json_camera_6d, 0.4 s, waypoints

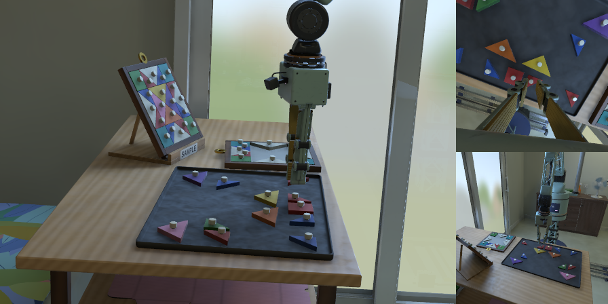R 153 44 1704, -5 97 25, -18 -26 95, 25. Camera 1293, 4 -97 -25
{"arm": {"position": [0.153, 0.044, 1.704], "rotation": [-0.982, 0.003, -0.187, -0.182, -0.257, 0.949], "gripper": 0.025}}

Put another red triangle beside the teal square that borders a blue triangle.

{"arm": {"position": [0.152, 0.080, 1.709], "rotation": [-0.982, 0.004, -0.188, -0.183, -0.248, 0.951], "gripper": 0.025}}
